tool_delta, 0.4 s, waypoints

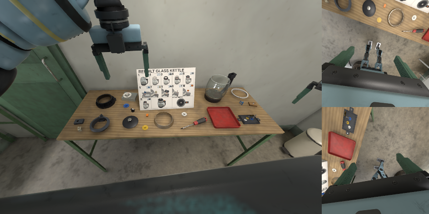R 590 306 288, 1 100 0, 61 -1 -79, 110. L -105 176 316, 0 100 1, 99 -1 12, 110. Base. Camera 637, 0 72 70, 100 0 0

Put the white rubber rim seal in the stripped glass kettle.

R503499502500500500500 L502503501500500500500 B527468514
